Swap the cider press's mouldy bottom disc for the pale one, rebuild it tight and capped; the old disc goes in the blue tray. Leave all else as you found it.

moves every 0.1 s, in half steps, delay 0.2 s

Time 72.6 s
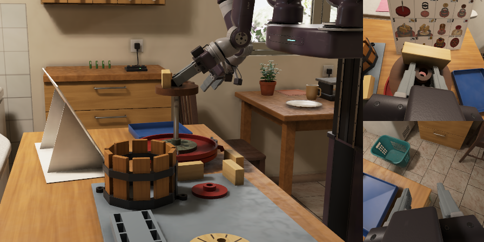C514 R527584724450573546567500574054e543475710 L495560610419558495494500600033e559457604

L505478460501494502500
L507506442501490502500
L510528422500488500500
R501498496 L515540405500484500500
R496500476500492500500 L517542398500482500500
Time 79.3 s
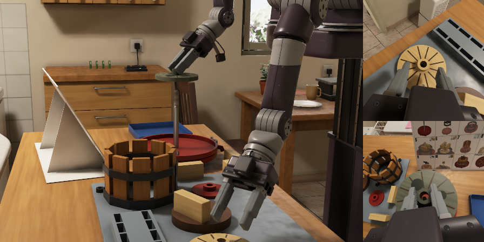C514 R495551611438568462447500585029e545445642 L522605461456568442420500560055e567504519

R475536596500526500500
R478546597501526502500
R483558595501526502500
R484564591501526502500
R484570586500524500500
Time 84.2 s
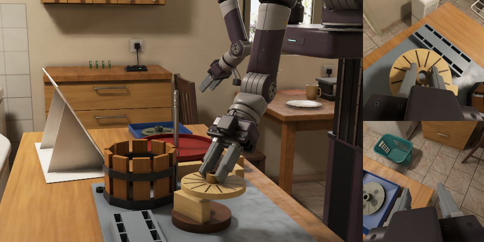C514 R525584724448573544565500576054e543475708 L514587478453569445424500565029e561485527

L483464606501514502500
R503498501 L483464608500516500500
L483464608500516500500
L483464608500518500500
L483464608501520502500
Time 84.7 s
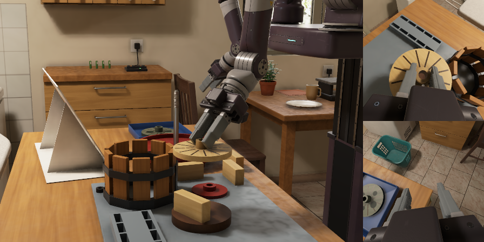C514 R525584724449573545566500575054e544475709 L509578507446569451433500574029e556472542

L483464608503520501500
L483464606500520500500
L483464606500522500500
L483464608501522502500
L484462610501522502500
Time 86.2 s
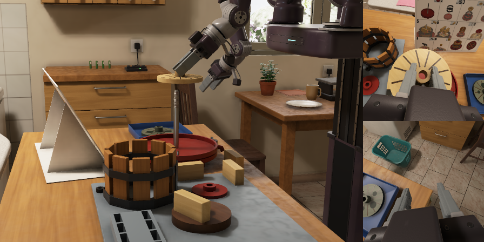C514 R525584724449573545566500575054e544475708 L496549595428568488484501599029e560446592

L494480555501512502500
L497488529
L501494508
hold
hold
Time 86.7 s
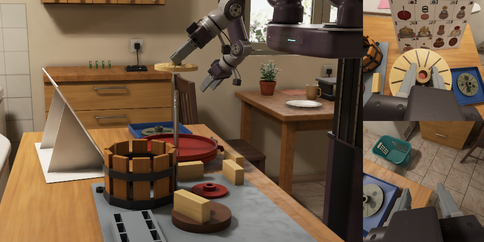C514 R525584724449573545566500575054e544475708 L494544610427568495493500600029e563443599

hold
hold
R503498497 L503498497
hold
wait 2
L504518499
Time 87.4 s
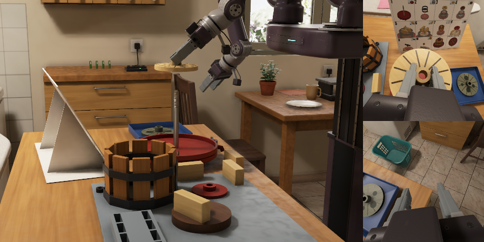C514 R525584724449573545566500575054e544475708 L494544610427568495493500600029e563443599

L504540501
R502498499 L504548501
L504548499
L504544499
L504540499
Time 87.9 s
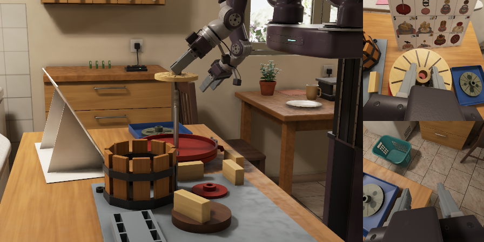C514 R525584724449573545566500575054e544475708 L494553610427568495493500600029e560448601

L504532499
L503528497
L503538497
L504554499
L504568499
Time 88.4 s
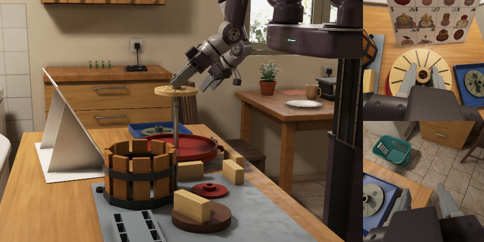C514 R525584724449573545566500575054e544475708 L494564610427568495493500600029e556458603

L504578499
L504582499
L504584499
L506584498
L506582498
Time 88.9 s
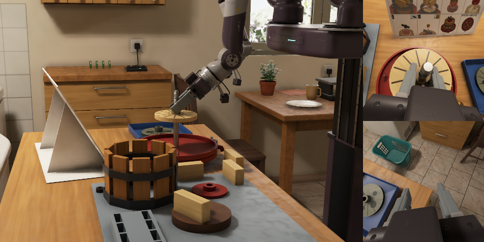C514 R525584724449573545566500575054e544474708 L494582610427568495493500600029e550475606

L504570499
L504558499
L504542499
L504526499
L504512499
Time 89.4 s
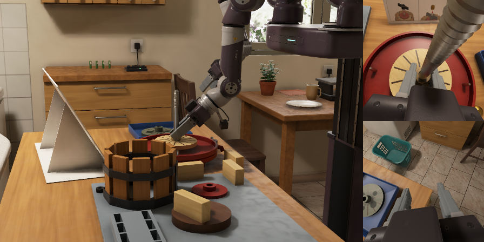C514 R525584724449573545566500575054e544474708 L494603610427568495493500600029e548496607

hold
hold
L502498499500500500500
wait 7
L502498499500500500525
hold
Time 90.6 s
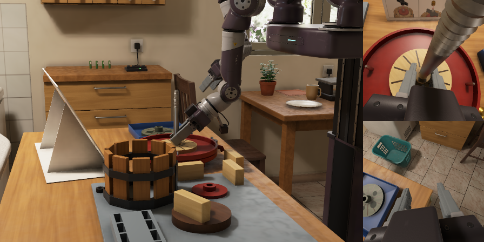C514 R525584724449573545566500575054e544475708 L494606610427568495493500600029e548499607

hold
hold
hold
L510482499
L523458498
L529432498499500498500
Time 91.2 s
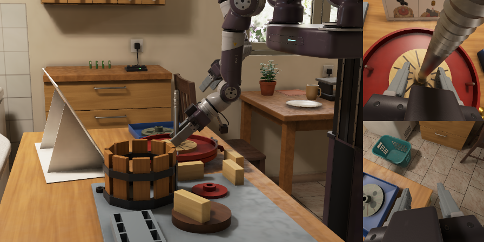C514 R525584724449573545566500575054e544475708 L494606610427568495493500600054e548499607

L525410499
L519396500500500500500
L508392499
L501392497
L501394496500498500492
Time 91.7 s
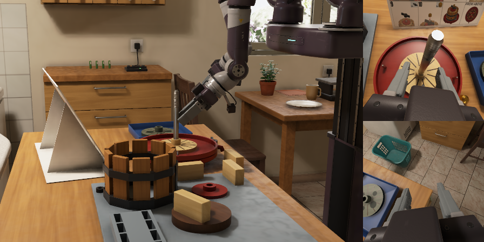C514 R525584724449573545566500575054e544475708 L499590610427568496494500600054e551479607

L502410482500496500500
L505434460499494503500
L510466433499490503500
L514494408501484502500
L515518395501482504500
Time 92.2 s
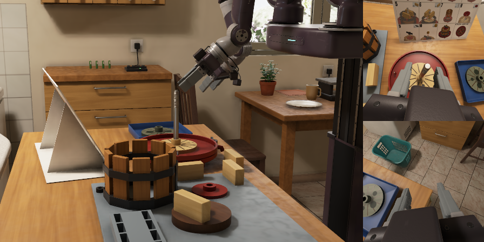C514 R525584724449573545566500575054e544475708 L500564608427568495493499600046e558456602

L517534392499482504500
L517542394499482504500
L519544393499480503500
L520544395499480503500
L520544395498480505500
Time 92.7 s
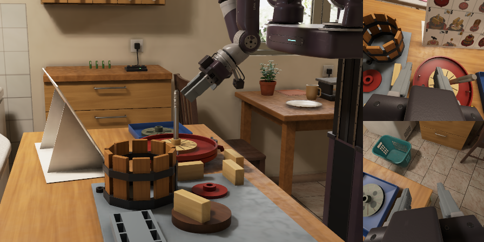C514 R525584724449573545566500575054e544475708 L503568580427566484477498597046e553461588

L519544393498478505500
L519544393498478505500
L520544395497480503500
L520544395497480503500
L521544393497480503500
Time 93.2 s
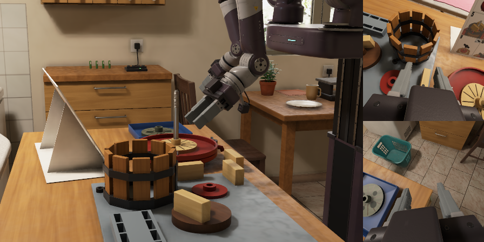C514 R525584724449573545566500575054e544475708 L507579555429564471462498592046e549475569

L522544395497482503500
L520542397497482503500
L520542397497482503500
L520542397497484503500
L520542401497486503500
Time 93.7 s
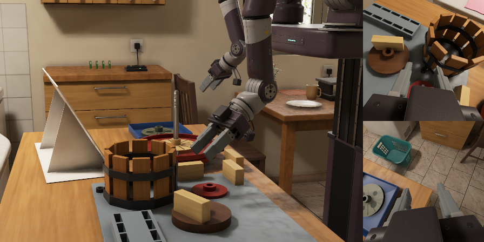C514 R525584724449573545566500575054e544475708 L512592524433561457445499584046e552489550

L519534417496488501500
L516526437496492501500
L508514463
L505504485498496501500
hold
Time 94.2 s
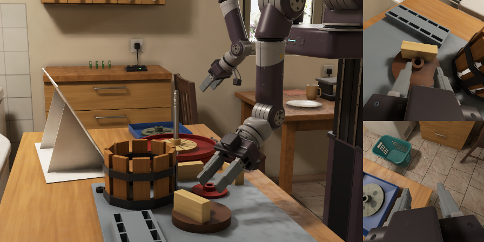C514 R525584724449573545566500575054e544475709 L515602502437558449437499577046e559501536

hold
hold
hold
L493510492
L486520484
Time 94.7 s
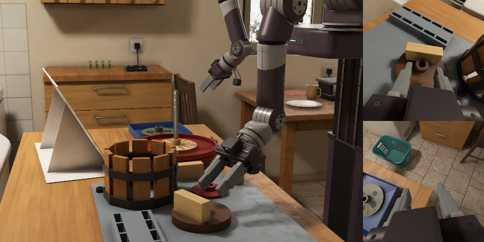C514 R525584724449573545566500575054e544475708 L516603499437557447435500576046e559502535

L482526481
L482526479
L485522482
L490516489
L496506495
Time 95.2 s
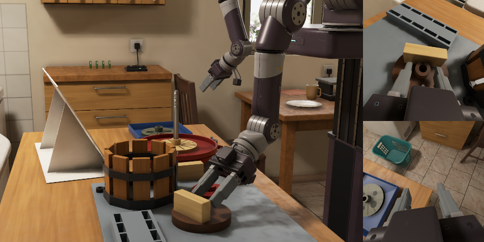C514 R525584724449573545566500575054e544475708 L511609495437557447435500576046e559509534

hold
hold
hold
L502500499500502500460
L502500499500502500460
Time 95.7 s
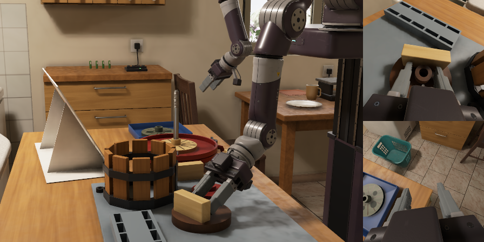C514 R525584724449573545566500575054e544475709 L510611493437557447435500576046e559511534

L503498501500500500460
L503498501500500500490
L501484502500500500490
L501460502502500499490
L499432509
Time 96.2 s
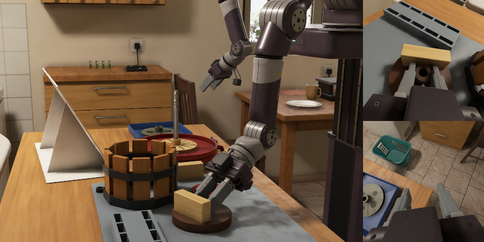C514 R525584724449573545566500575054e544475708 L510611493437557447436500577033e559511534

L496410525
L495400538
L493400547498502501500
L491406557498504501500
L489416565500506500500
